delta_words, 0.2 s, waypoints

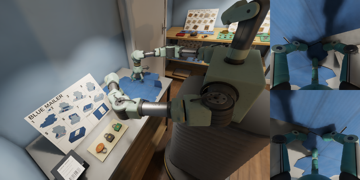R -55 676 930, -4 100 -7, -47 -8 -88, 46, tips 0 -32 132, 26 15 132, -27 15 132. L -202 676 657, 4 100 7, -48 8 -87, 46, tips 0 32 132, 27 -15 132, -26 -15 132. Base. Camera 677, -9 65 76, 99 13 0

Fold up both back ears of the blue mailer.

R left 3 up 2 near 6 tipnear 1 open 1t500501501i500501501m500501501 L right 3 up 5 away 4 tipaway 0 open 1t500499501i500499501m499498500 B500499500
